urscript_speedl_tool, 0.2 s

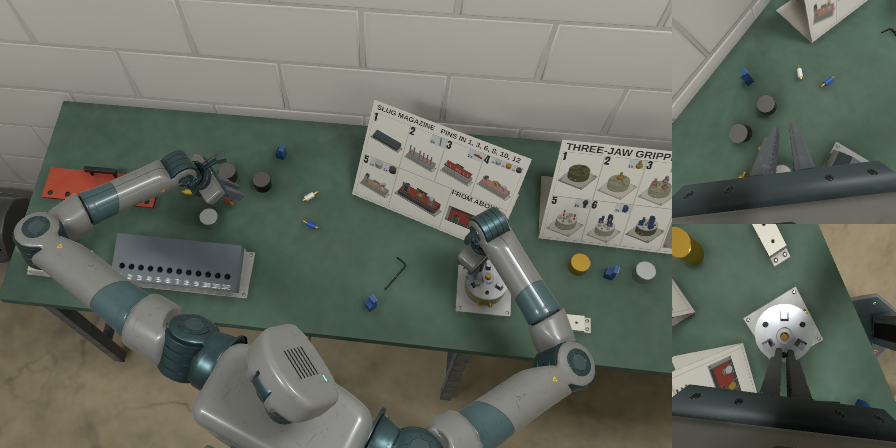R 263 1758 671, 1 100 0, -72 0 -70, 9. L -354 1725 890, 36 91 22, 53 0 -85, 19. Base. Camera 1846, -5 91 42, 100 5 0

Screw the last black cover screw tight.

speedl(in_tool([0.000, 0.000, 0.000, 0.00, 0.00, 0.00]), a=5) # right
rq_move(254) # right
speedl(in_tool([0.000, 0.000, 0.000, 0.00, 0.00, 0.00]), a=5) # left
rq_move(217) # left
set_base([0.000, 0.000, 0.00])
